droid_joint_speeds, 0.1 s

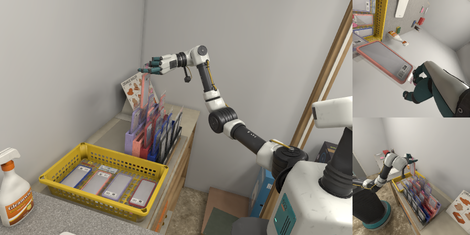R joints 79 57 65 86 -88 -122, 570 -565 1357, 98 -13 -16, 11 99 -13, 40, tips 16 19 125, 21 42 63, 3 106 125, -10 38 59, -21 38 54. Torso joints 341. Base. Camera 380 444 1650, 2 -89 -45, -99 -9 13

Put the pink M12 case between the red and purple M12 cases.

[-0.89, 0.42, 0.31, 0.74, 0.67, -0.10, 0.74, 0.000, 0.000, 0.000, 0.000, 0.000, 0.000, 0.000, 0.000, 0.000, 0.000, 0.000, 0.000, 0.000, 0.000, 0.000, 0.000, 0.000, 0.000, 0.00]
